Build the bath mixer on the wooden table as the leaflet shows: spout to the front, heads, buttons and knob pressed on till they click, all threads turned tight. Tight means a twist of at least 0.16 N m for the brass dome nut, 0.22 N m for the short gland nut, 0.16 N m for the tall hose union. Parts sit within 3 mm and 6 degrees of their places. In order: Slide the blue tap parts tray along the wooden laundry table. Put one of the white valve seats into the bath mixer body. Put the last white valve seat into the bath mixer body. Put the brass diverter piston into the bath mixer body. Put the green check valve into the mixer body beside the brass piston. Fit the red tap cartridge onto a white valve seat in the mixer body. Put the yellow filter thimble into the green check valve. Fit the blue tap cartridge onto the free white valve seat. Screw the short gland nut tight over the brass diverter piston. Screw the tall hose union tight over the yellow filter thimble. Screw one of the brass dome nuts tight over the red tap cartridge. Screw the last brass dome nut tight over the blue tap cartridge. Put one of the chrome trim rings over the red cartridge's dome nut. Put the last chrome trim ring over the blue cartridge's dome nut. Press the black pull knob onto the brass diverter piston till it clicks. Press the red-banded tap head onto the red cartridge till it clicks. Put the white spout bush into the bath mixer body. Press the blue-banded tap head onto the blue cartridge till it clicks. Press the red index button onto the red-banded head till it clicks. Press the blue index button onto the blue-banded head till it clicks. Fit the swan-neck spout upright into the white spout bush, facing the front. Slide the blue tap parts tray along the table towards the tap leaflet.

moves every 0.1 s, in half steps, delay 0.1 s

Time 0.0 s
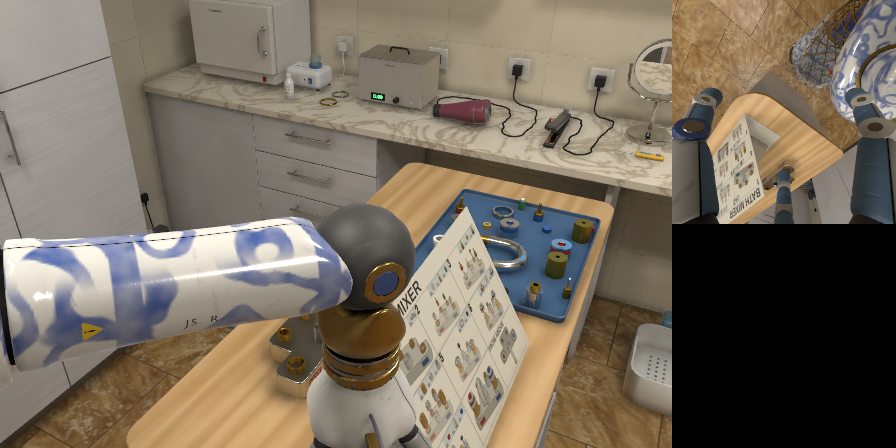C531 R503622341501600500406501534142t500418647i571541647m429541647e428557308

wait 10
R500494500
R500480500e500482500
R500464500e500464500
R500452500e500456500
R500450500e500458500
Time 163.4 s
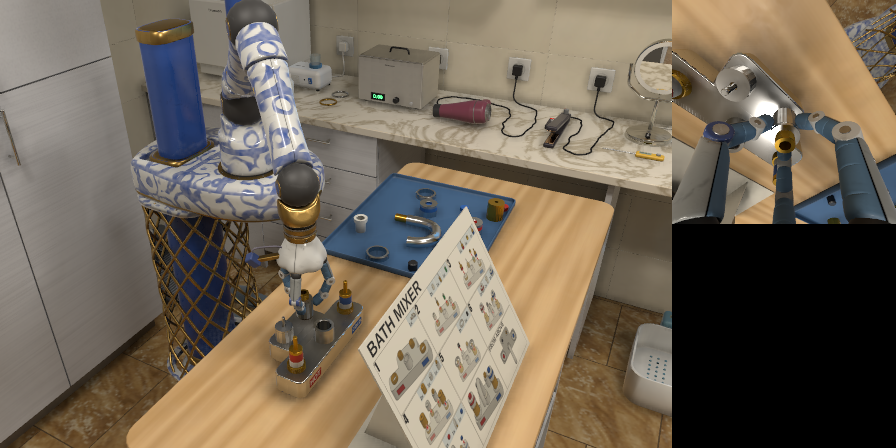C531 R481682484500600500532500595028t500478646i520511646m482511645e460567542

R500498500500610500500t500519491i476487486m521487487e537500511
R500498500501608502500t500521490i474485484m524485485
R500498500501608502500t500521489i473485483m525485484
R498498501500608500500
R498498501500608503500
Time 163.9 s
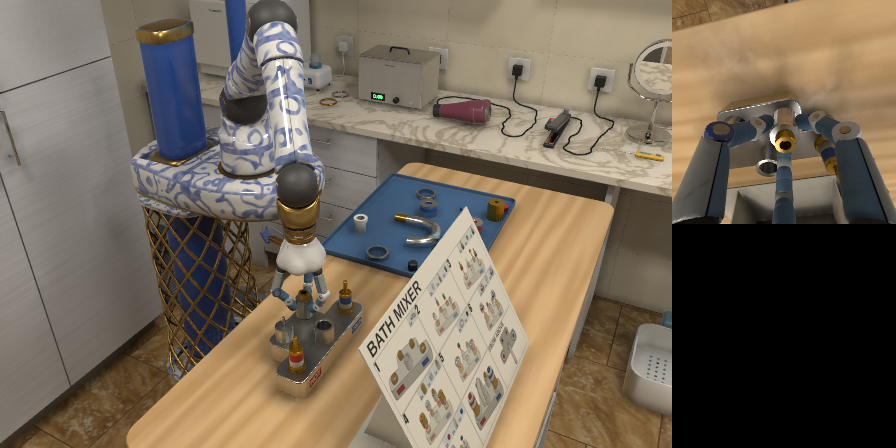C531 R481683484500600500597500525027t500479646i520511646m482511645e469567545

R498498501501608502500
R498498501500608500500
R498498501500608500500
R501498502501608502500e538512513
R501498502501608502500
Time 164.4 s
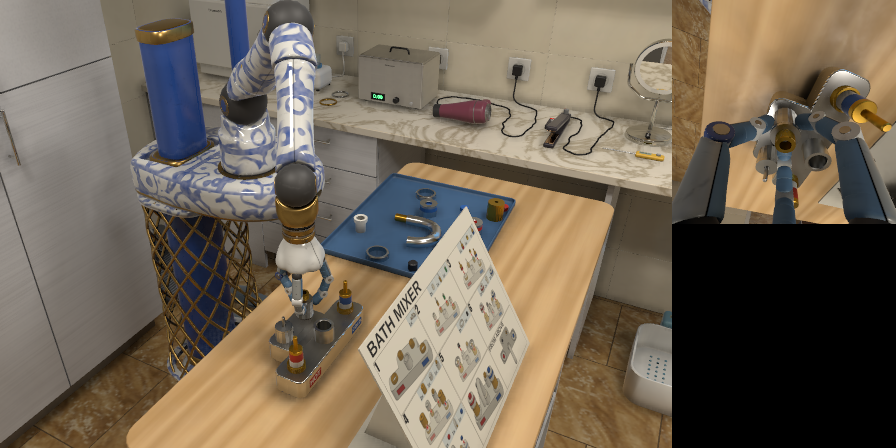C531 R481683484501600500573500431027t500479645i520511646m482511645e477569548

R501498502501608502500
R501498502498608501500
R501498502498610501500
R501498502501608502500
R500498500501606502500e534522511
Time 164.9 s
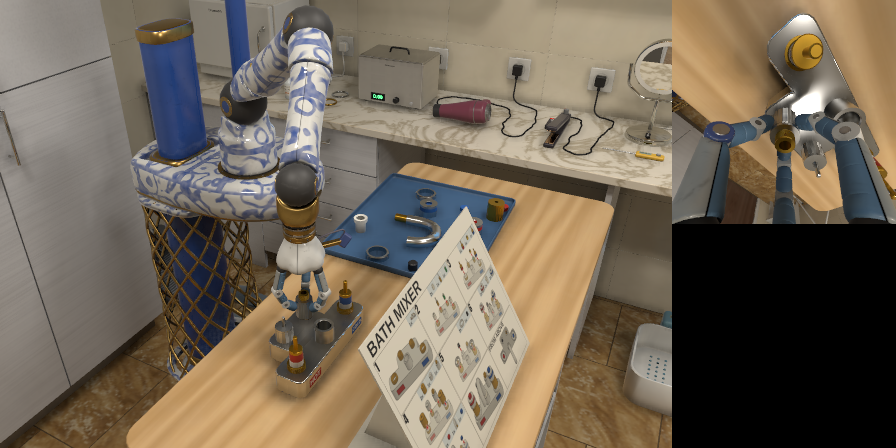C531 R481683485500600500480500402027t500479645i520512646m482511645e486572551

R500498500500608500500
R501498502500608500500
R502498499501608502500i474484483
R502498499501608502500
R502498499498608501500e532526510
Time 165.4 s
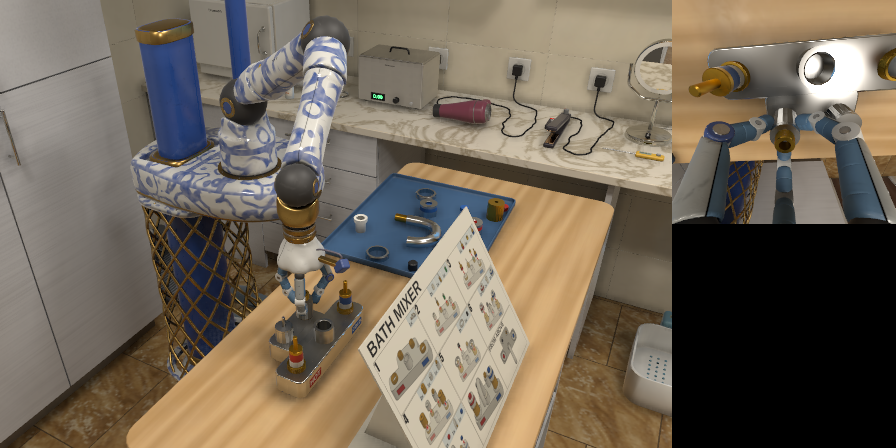C531 R481683485500600501407500464027t500479645i520512646m482511645e494578553

R502498499498610501500
R502498499501608502500
R500498497501608502500
R500498497500608500500
R500498497500600500500e522528505
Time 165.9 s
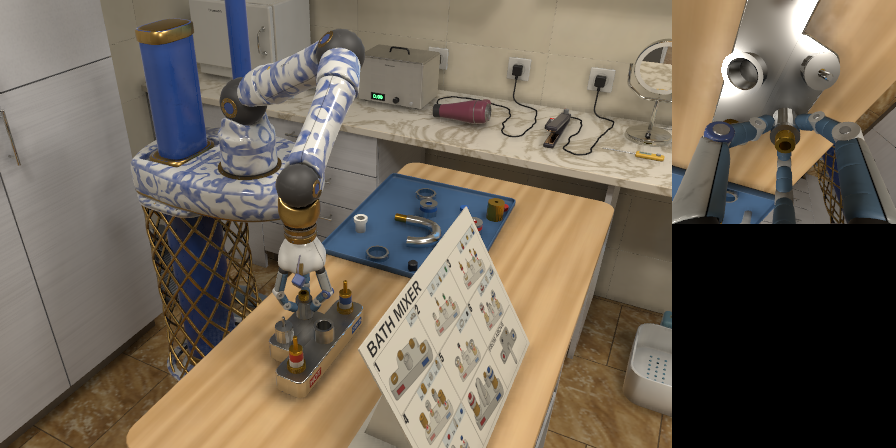C531 R481683485500600500419500559027t500479645i520512646m482511645e501585555

R499498498500564500500
R499498498500524500500
hold
hold
R500498500500496500500t500515493i480487488m519488489
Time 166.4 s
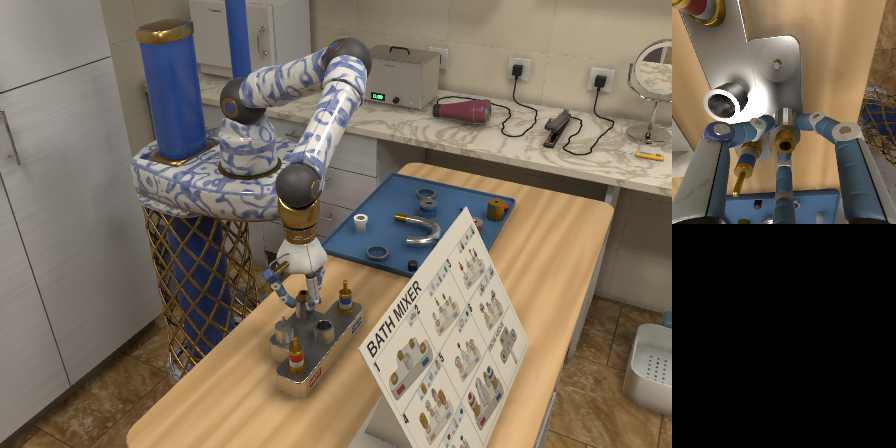C531 R481683484501600500457500590027t500479645i520512646m482511645e504589556

R500498500500490500500t500505498i493495497m507496497
R500498500500478500500t500499500i501500500m500501500
R500498500500462500500t500499500i501500500m499501500
R500500500500432500500t500498500i501500500m499501500
R498500501500406500500t500498500i501500500m499501500
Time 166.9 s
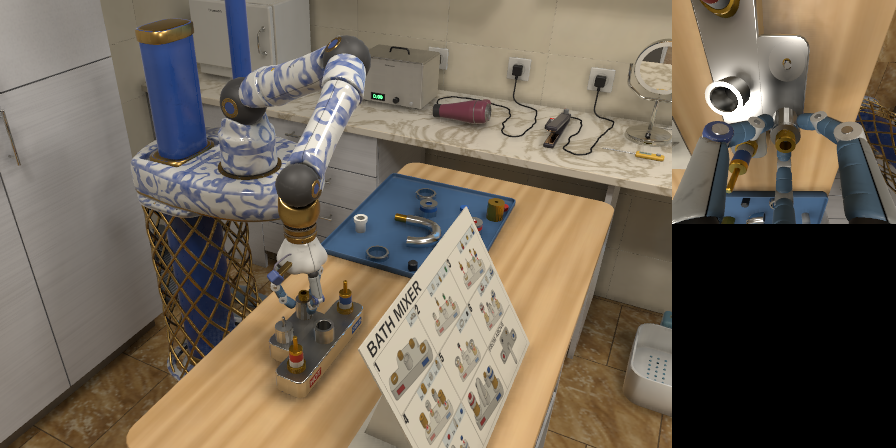C531 R481683484500600500443500582031t500478646i521513646m480512646e503587556

R498500501500394500500t500495500i504502500m496503500
R498498501499394498500t500495500m495503500e479476496
R498498501499394498500t500495500
R498500501500394500500t500497501
R498500501500392500500
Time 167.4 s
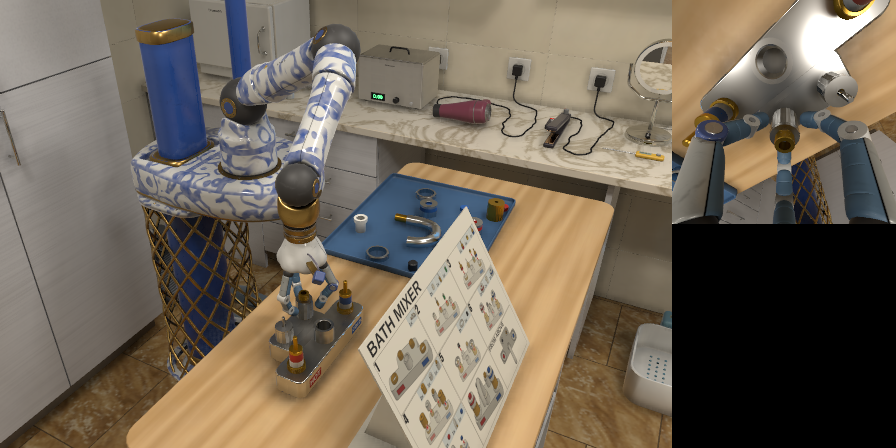C531 R481683485500600500400500503042t500472646i525515646m475515646e497581554

R500500500500392500500i501500500
R498498501499392498500
R499498498500392497500e472480491
R497498500502394499500
R500500500500392500500
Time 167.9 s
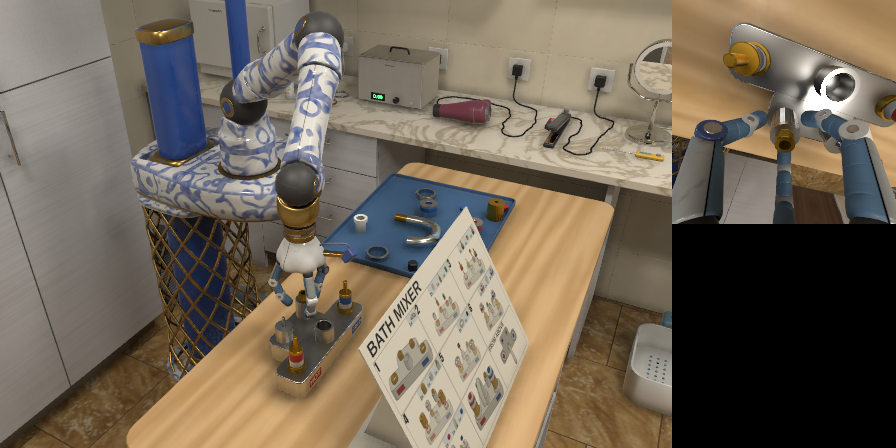C531 R481683485500600500443500418044t500470647i526515646m474515646e490575552

R500500500499392498500
R499498498500392500500
R499498498500394500500
R499500498500394500500
R500500500502394499500
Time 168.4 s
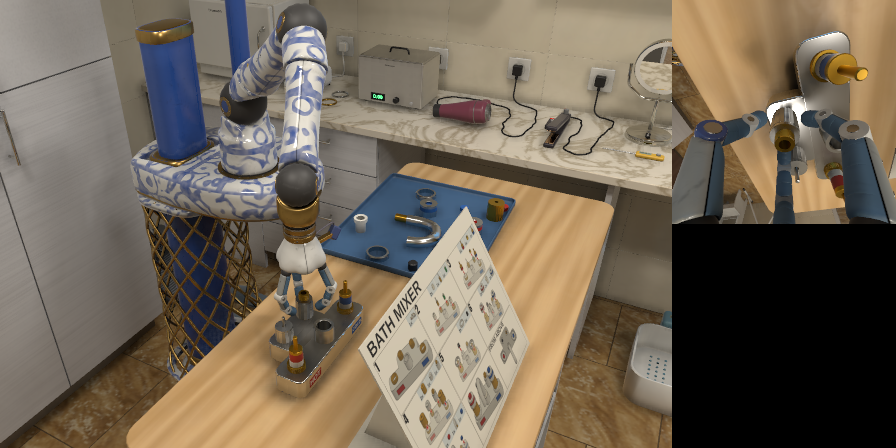C531 R481683484500600500539500408044t500470647i526515646m474515646e481570549

R500498500502392499500e472492491
R502500499499394498500
R502500499499394498500
R500498500500392500500
R500498500500394500500
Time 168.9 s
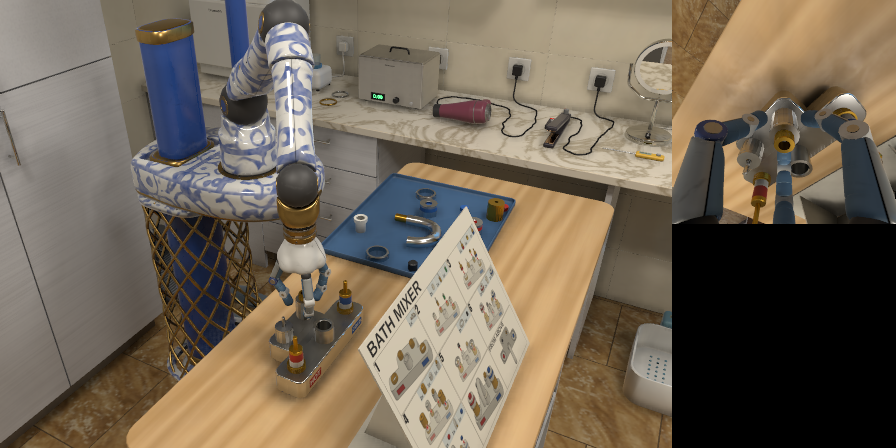C531 R481683484500600500598500482044t500470647i526515646m474515646e473568546

R502500499500394500500
R502500499500394497500
R500500500500392497500
R500498500499392498500e474498493
R501498502500394500500
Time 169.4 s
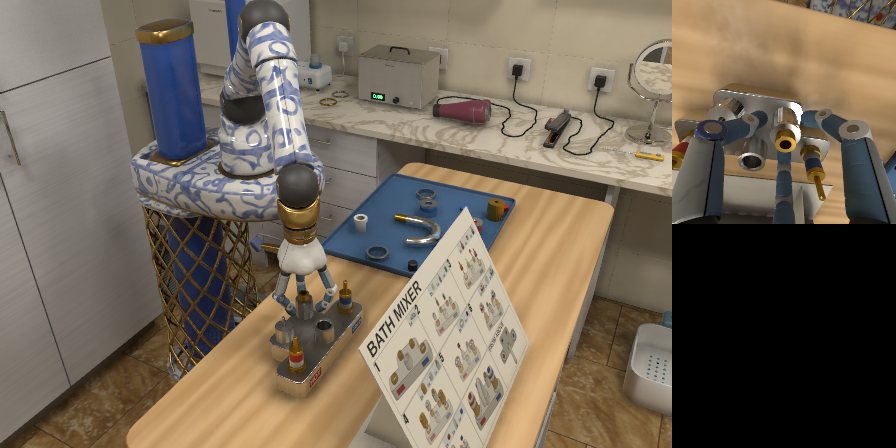C531 R481683484500600500568500573044t500470647i526515646m474515646e464567543

R501500502500402500500
R500500500500438500500
R500500500500476500500
hold
hold
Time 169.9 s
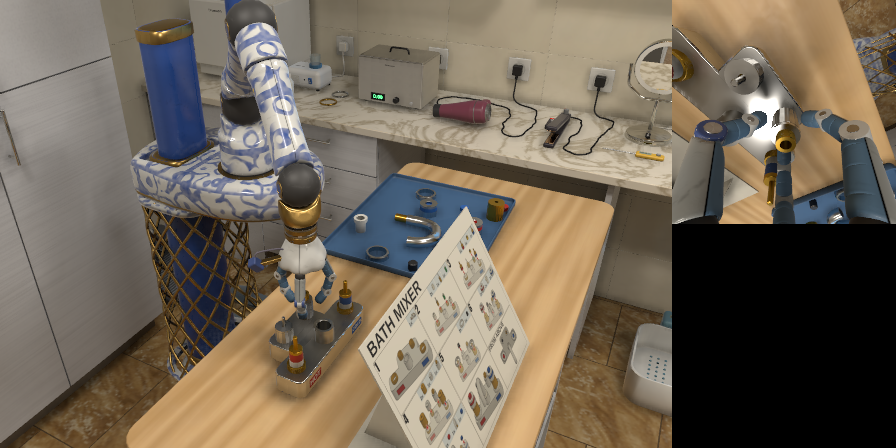C531 R481683484500600500507500600044t500470647i526515646m474515646e459567542

R498500501500504500500t500503500i498499500m501499500
Rt500509500i493496500m506496500
R501498502500506500500t500511500i490494500m509494500
R501498502500510500500t500505500i491495500m509495500
R500500500500514500500t500500499i501500500m504498500
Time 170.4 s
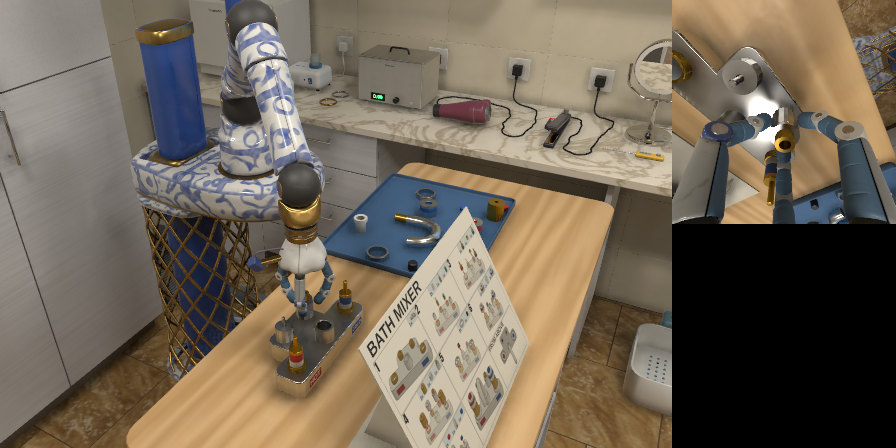C531 R481683484500600500510500600032t500477647i522513647m479512646e459567542

R500500500500524500500t500507497i493496497m505498498
R500500500500556500500t500516493i482490490m515491491
R499500498500588500500t500520491i476488487m519488488
R498500501500606500500t500520491i476487487m520487488
R498500501500608500500t500521490i474485485m522485486
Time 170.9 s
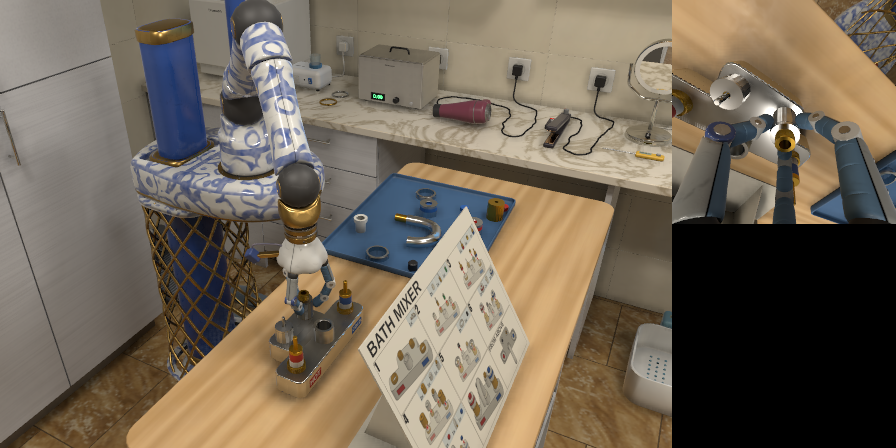C531 R481683484500600500549500587027t500479646i520511646m482511646e462567543

R498500501501608502500t500523488i472484482m524484483
R498500501501610502500t500524487i471483481m526483482e538504513
R498500501501610502500
R498500501501608502500t500524488m526484483
R498500501500608500500
